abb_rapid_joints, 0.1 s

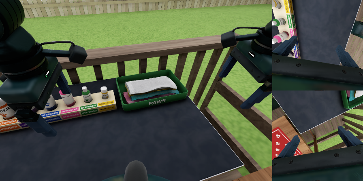R joints 95 65 -70 119 99 -106 -38, 390 -273 247, 11 2 -99, 99 6 11, 106. L joints 111 55 -83 133 109 -98 -5, 317 184 245, 11 1 -99, -99 -8 -11, 109. Torso joints 350. Base. Head 0 42. Camera 113 0 485, 74 0 -67, 0 -100 0
T_ROB_R: MoveAbsJ [94.8,64.6,-69.8,118.6,99.2,-105.9,-37.8], vmax, fine, tool0;
T_ROB_R: g_MoveTo 106.3;
T_ROB_L: MoveAbsJ [111.3,54.5,-83.4,133.0,109.3,-98.4,-5.4], vmax, fine, tool0;
T_ROB_L: g_MoveTo 108.7;
Set_torso [350.3];
Set_base [0.0,0.0,0.0];
Set_head [-0.1,41.9];

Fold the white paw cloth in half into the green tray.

T_ROB_R: MoveAbsJ [95.4,66.0,-69.2,119.8,100.9,-107.6,-37.1], vmax, fine, tool0;
T_ROB_R: g_MoveTo 110.0;
T_ROB_L: MoveAbsJ [111.7,58.6,-82.2,134.6,111.7,-100.0,-7.8], vmax, fine, tool0;
Set_base [0.0,0.1,0.0];
Set_head [-0.2,42.0];
